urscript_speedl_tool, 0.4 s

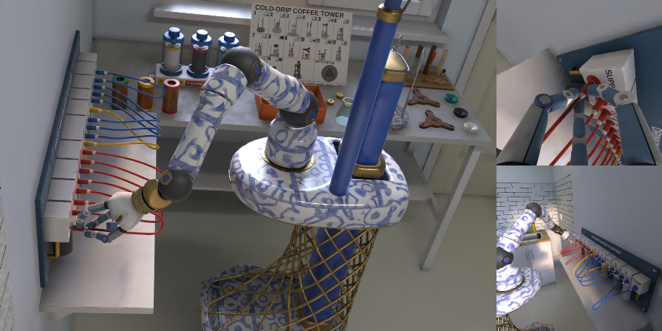R -218 1067 1126, -75 66 3, -41 -50 76, 12, tips 0 -10 147, 20 12 147, -9 5 147. Base. Camera 1253, 9 59 80, 99 -14 0

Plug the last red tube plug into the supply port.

speedl(in_tool([0.002, 0.001, 0.003, 0.00, 0.00, 0.00]), a=5)
rq_move(255)
set_thumb([0.000, 0.028, -0.016])
set_index([-0.036, -0.022, -0.021])
set_middle([0.036, -0.022, -0.028])
set_base([0.000, 0.000, 0.000])
